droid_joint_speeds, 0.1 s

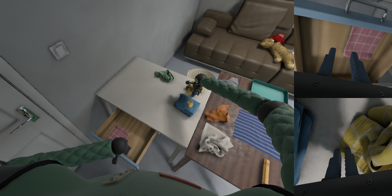R joints 53 33 -79 59 -114 62 -57, 880 -332 773, 5 0 -100, 100 -8 5, 9. L joints 5 48 -64 126 6 -83 44, 370 190 809, 26 10 -96, 42 88 21, 30. Torso joints 938. Base. Head 6 53. Camera 135 8 1688, 59 6 -81, 10 -100 0

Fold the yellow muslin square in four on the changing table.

[0.01, -0.01, 0.01, -0.03, 0.00, -0.02, 0.00, 0.95, 0.00, 0.00, 0.00, 0.00, 0.00, 0.00, 0.00, 0.73, 0.000, 0.000, 0.000, 0.00, 0.00, 0.00]
